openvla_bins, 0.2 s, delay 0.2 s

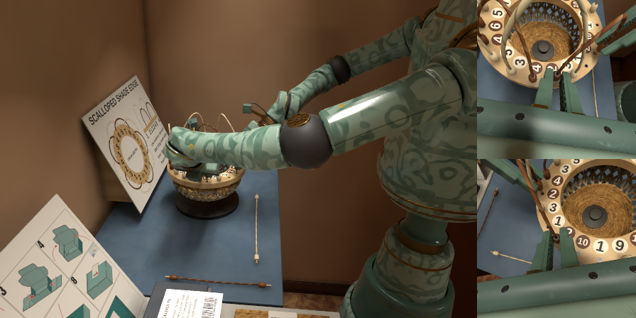R -2 12 1046, -65 76 8, -38 -42 83, 11. L -86 36 993, 14 30 94, 97 13 -19, 11. Base. Camera 651, 3 -89 -46

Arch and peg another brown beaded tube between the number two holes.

128 130 129 128 128 128 0 128 130 129 128 128 128 0 128 128 128
